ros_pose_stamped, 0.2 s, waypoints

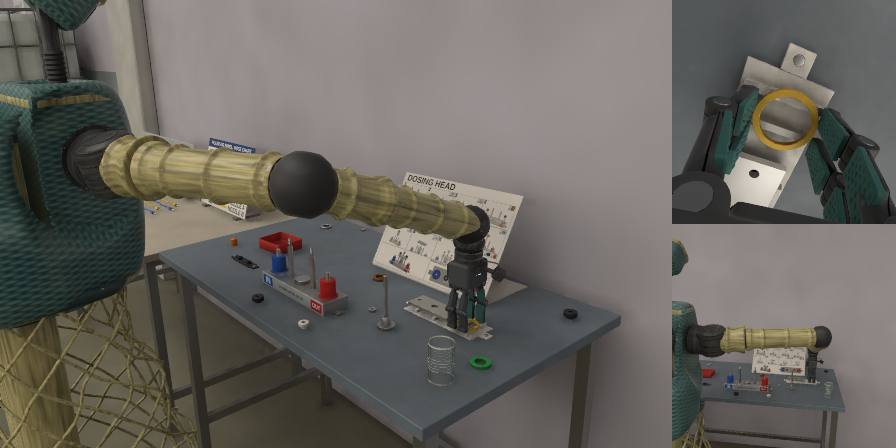R 652 -747 31, -1 0 -100, -100 -3 1, 55. Base. Camera -377 -1515 668, 61 73 -30, 76 -65 -4
pose: {position: {x: 0.6524, y: -0.7467, z: 0.0309}, orientation: {x: 0.718, y: -0.696, z: -0.003, w: 0.001}}
gripper: {position: 0.0551}
base: {forward: 0.0000, left: 0.0000, turn_left: 0.000}

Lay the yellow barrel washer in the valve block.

pose: {position: {x: 0.6525, y: -0.7496, z: 0.0291}, orientation: {x: 0.718, y: -0.696, z: -0.003, w: 0.000}}
gripper: {position: 0.0522}
